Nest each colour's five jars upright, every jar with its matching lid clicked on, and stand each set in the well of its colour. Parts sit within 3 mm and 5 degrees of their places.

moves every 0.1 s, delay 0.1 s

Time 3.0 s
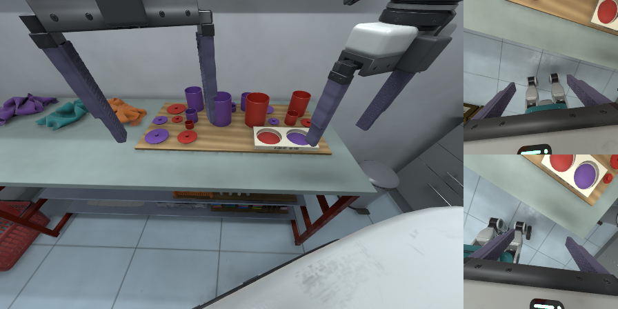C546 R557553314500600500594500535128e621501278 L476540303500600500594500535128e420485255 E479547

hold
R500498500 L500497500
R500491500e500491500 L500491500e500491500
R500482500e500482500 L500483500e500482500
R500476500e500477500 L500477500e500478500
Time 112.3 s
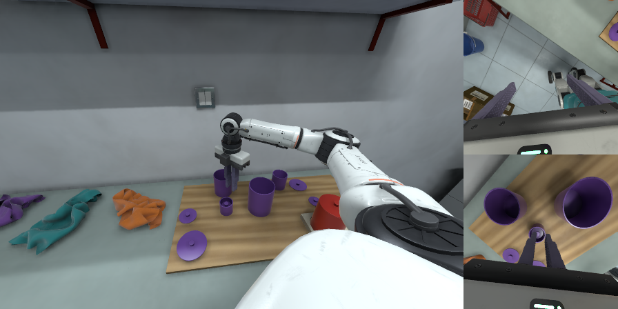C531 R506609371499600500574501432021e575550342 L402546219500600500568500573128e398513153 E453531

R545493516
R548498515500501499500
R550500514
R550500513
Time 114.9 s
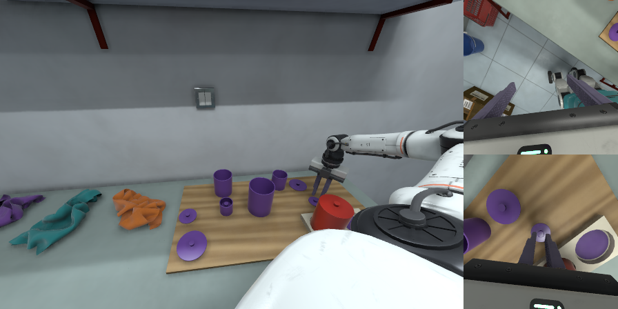C531 R600633378500600500572500430021e612534310 L402547219500600500568500573128e398513152 E453531

R500507500
R500512500
R499516500
R499514500
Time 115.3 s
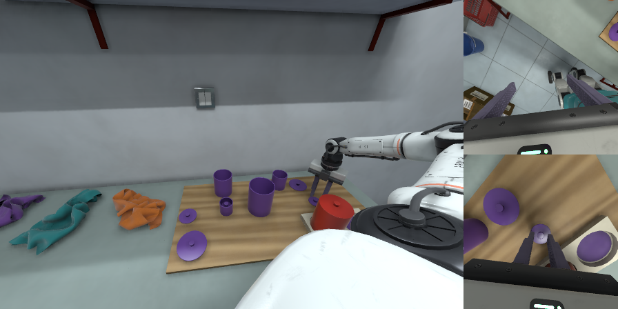C531 R600637378500600500572500430032e611535311 L402547219500600500568500573128e398513152 E453531

R500509500
R500505500
hold
R500500500
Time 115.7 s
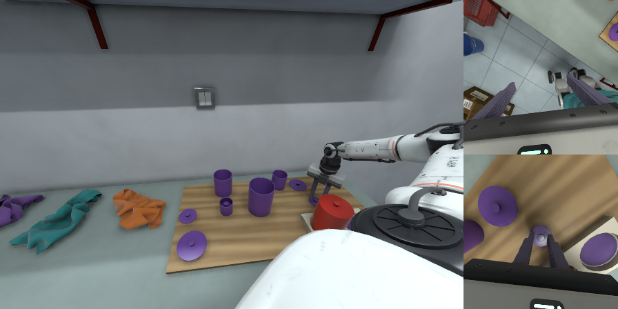C531 R600640378500600500572500430032e610536313 L402547219500600500568500573128e398513152 E453531

hold
R500499500500500500468
hold
R500500500
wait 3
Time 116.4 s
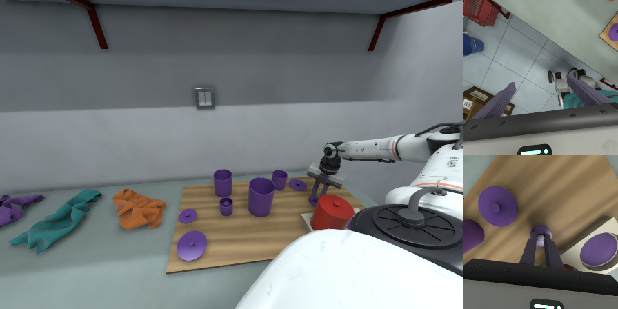C531 R600640378500600500572500430017e610536313 L402547219500600500568500573128e398513152 E453531

R500499500
R499495500e502503498
R497490500
R490482499
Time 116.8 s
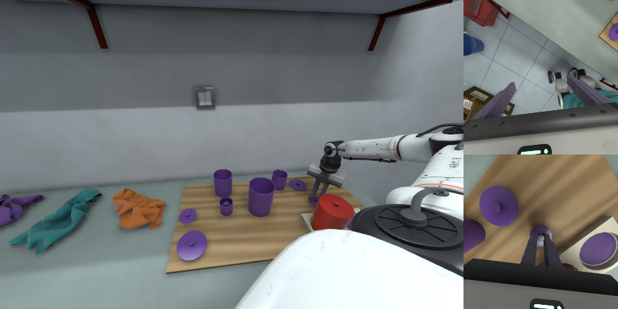C531 R600638378500600500572500430016e611536312 L402546219500600500568500573128e398513152 E453531

R482474497
R471469496499500500500
R464467496
R460466495
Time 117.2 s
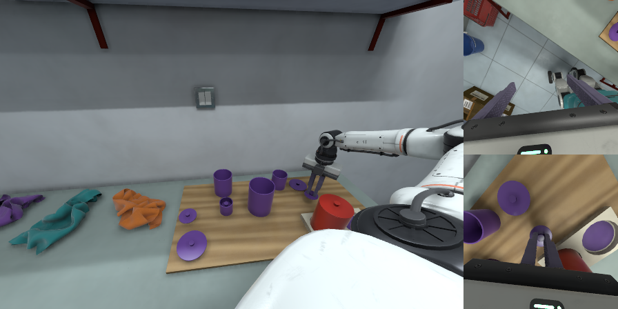C531 R590627377500600500572500430016e612534310 L402546219500600500568500573128e398513153 E453531

R458467495
R457468495
R456468495e494507511
R456470495e492510514
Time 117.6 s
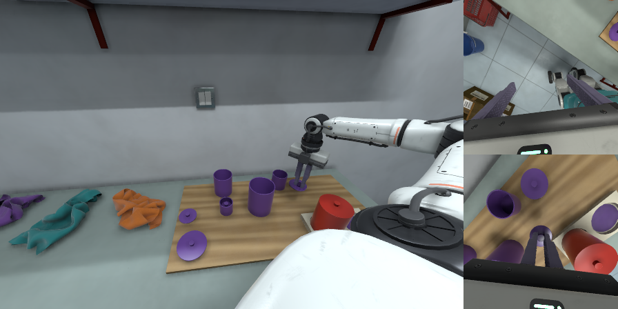C531 R572612375501600500571500430016e611533311 L402546219500600500568500573128e398513153 E453531

R455474495
R453481494
R450487494
R448494495
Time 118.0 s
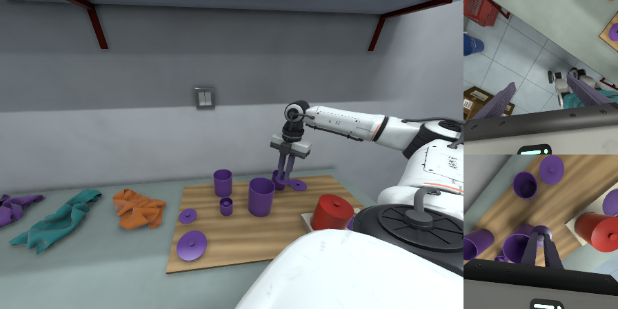C531 R551602373500600500571500430016e606537319 L402547219500600500568500573128e398513153 E453531

R447499494
R446501494500501501500
R446501494
R448503494
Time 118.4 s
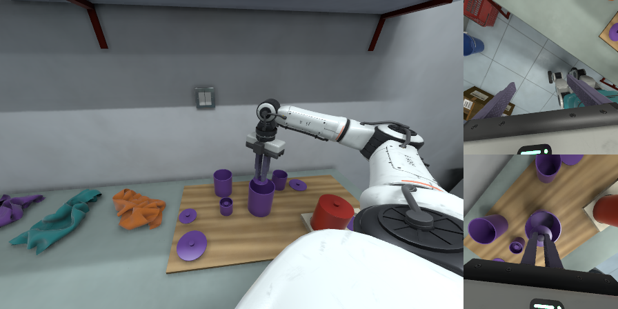C531 R528601370500600500571500429016e594544331 L402547219500600500568500573128e398513153 E453531

R450507494
R455516495
R460525496
R468531496e476511508
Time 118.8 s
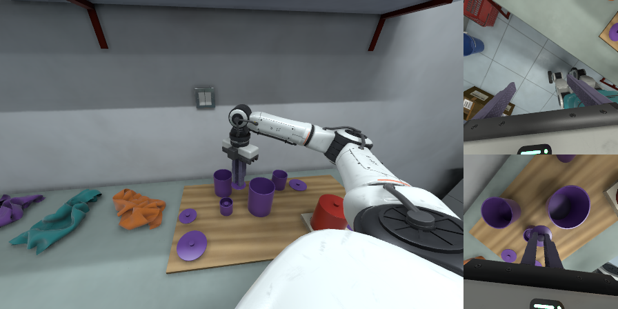C531 R507606368500600500571500429016e578550340 L402547219500600500568500573128e398513153 E453531

R475532497e482509505
R483525499
R490516499
R496507499
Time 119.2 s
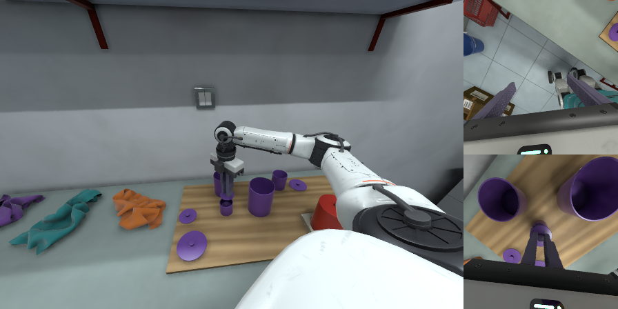C531 R497618367500600500571500429016e569555343 L402547219500600500568500573128e398513152 E453531

R499502500
hold
hold
R500512500
R500524500
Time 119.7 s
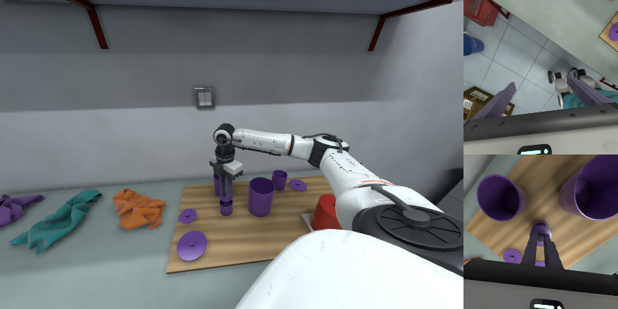C531 R497619367500600500571500429016e568556343 L402547219500600500568500573128e398513152 E453531

R500522500
R500513500
R500509500
R500510500
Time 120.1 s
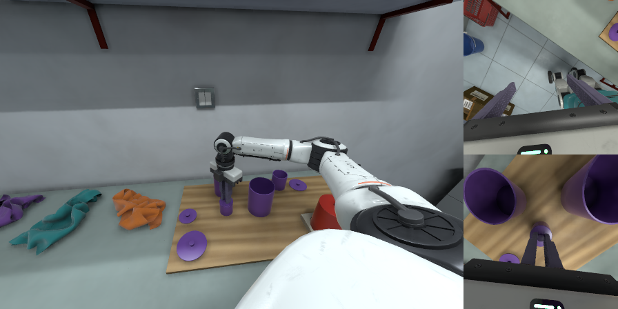C531 R497627367500600500571500429016e568558343 L402547219500600500568500573128e398513152 E453531

R500513500
R501516500
hold
R501513500
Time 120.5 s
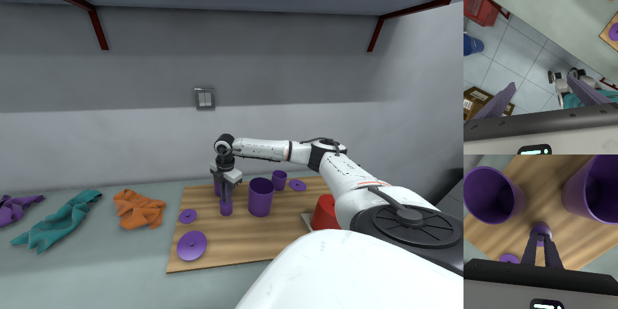C531 R496629368499600500571501430017e568559344 L402547219500600500568500573128e398514153 E453531

R501506500
R501498500
R501490500
R500482500
